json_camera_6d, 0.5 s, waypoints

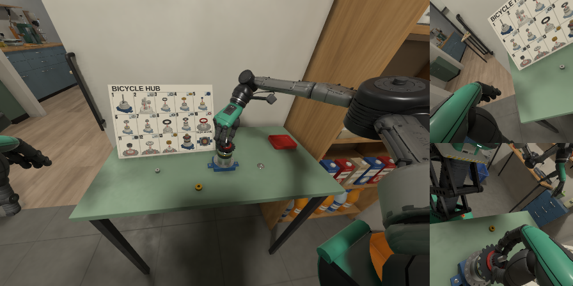R 44 -6 538, -5 80 60, -71 40 -58, 25, tips 15 26 124, 24 67 125, 6 66 125, -10 42 57, -22 41 51. L -368 77 284, -6 79 60, 41 57 -71, 96, tips 15 12 123, 21 -106 124, 4 -106 125, -13 -107 122, -28 -104 102. Base. Camera 449, 6 -79 -61
{"right": {"position": [0.044, -0.006, 0.538], "rotation": [0.703, 0.457, -0.545, -0.710, 0.398, -0.581], "gripper": 0.025, "thumb": [0.015, 0.026, 0.124], "index": [0.024, 0.067, 0.125], "middle": [0.006, 0.066, 0.125], "ring": [-0.010, 0.042, 0.057], "little": [-0.022, 0.041, 0.051]}, "left": {"position": [-0.368, 0.077, 0.284], "rotation": [0.911, -0.205, 0.359, 0.409, 0.572, -0.711], "gripper": 0.096, "thumb": [0.015, 0.012, 0.123], "index": [0.021, -0.106, 0.124], "middle": [0.004, -0.106, 0.125], "ring": [-0.013, -0.107, 0.122], "little": [-0.028, -0.104, 0.102]}, "base": [0.000, 0.000, 0.000]}

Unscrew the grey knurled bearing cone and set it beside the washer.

{"right": {"position": [0.044, -0.006, 0.537], "rotation": [-0.290, 0.571, -0.768, -0.956, -0.215, 0.201], "gripper": 0.026, "thumb": [0.015, 0.027, 0.124], "index": [0.024, 0.067, 0.125], "middle": [0.006, 0.068, 0.125], "ring": [-0.010, 0.040, 0.063], "little": [-0.021, 0.040, 0.057]}, "left": {"position": [-0.368, 0.077, 0.284], "rotation": [0.910, -0.205, 0.359, 0.409, 0.572, -0.711], "gripper": 0.096, "thumb": [0.015, 0.012, 0.123], "index": [0.021, -0.106, 0.124], "middle": [0.004, -0.106, 0.125], "ring": [-0.013, -0.107, 0.122], "little": [-0.028, -0.104, 0.102]}, "base": [0.000, 0.000, 0.000]}
